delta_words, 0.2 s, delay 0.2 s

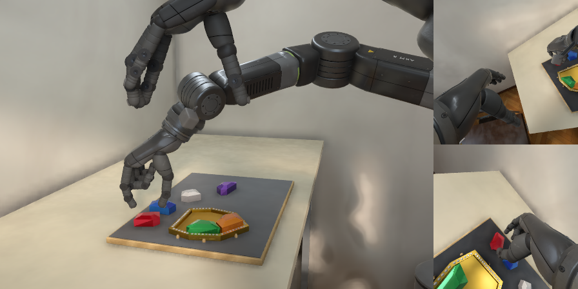R -133 264 709, 0 100 0, -100 0 -2, 24, tips 15 20 124, 15 74 125, 6 44 74, -10 40 66, -22 39 59. L -30 44 464, 0 100 0, 99 0 -13, 96, tips 15 12 123, 21 -106 124, 4 -106 125, -13 -107 122, -28 -104 102. Camera 321, 0 22 98, 100 1 0

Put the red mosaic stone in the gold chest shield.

R down 11 open 13t500491500i500508500m500500500r500500500l500500500 L right 0
